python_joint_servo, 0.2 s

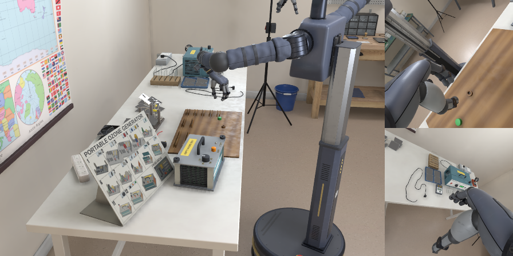R joints 41 122 -11 118 117 -71 19, 362 -411 545, 0 0 -100, 100 0 0, 96, tips 15 -12 123, 21 106 124, 4 106 125, -13 107 122, -28 104 102. L joints 76 39 -90 85 -72 104 51, 446 216 180, -1 0 -100, 100 4 -1, 31, tips 15 -24 124, 23 -69 125, 7 -70 126, -10 -40 66, -22 -39 59. Torso joints 921. Base. Camera -538 1904 909, 51 -75 -42, -83 -56 0
right.servo_j([0.711, 2.130, -0.188, 2.060, 2.035, -1.233, 0.336])
right.gripper.move(0.096)
right.move_thumb(0.015, -0.012, 0.123)
right.move_index(0.021, 0.106, 0.124)
right.move_middle(0.004, 0.106, 0.125)
right.move_ring(-0.013, 0.107, 0.122)
right.move_little(-0.028, 0.104, 0.102)
left.servo_j([1.319, 0.674, -1.579, 1.486, -1.258, 1.820, 0.888])
left.gripper.move(0.031)
left.move_thumb(0.015, -0.024, 0.124)
left.move_index(0.023, -0.069, 0.125)
left.move_middle(0.007, -0.070, 0.126)
left.move_ring(-0.010, -0.040, 0.066)
left.move_little(-0.022, -0.039, 0.059)
torso.move(0.921)
base.move(0.000, 0.000, 0.000)

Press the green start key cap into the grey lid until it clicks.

right.servo_j([0.712, 2.130, -0.187, 2.060, 2.037, -1.234, 0.336])
left.servo_j([1.301, 0.504, -1.610, 1.337, -1.316, 1.818, 0.782])
left.move_index(0.023, -0.070, 0.125)
left.move_middle(0.007, -0.069, 0.125)
left.move_little(-0.021, -0.039, 0.059)
